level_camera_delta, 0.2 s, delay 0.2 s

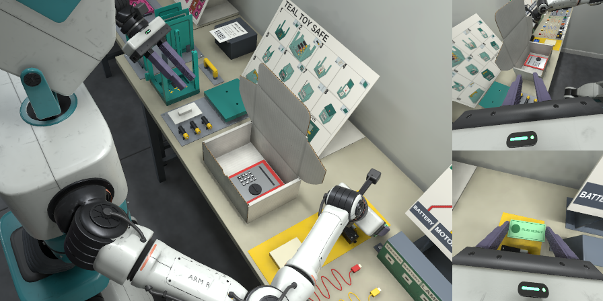R 378 970 556, 49 80 34, 57 0 -82, 99. L -102 758 837, 68 61 -41, -52 0 -86, 30. Base. Camera 1770, 0 78 62, 100 -1 0

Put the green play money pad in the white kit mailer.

R500475500500500500490 L500500500 B500500500
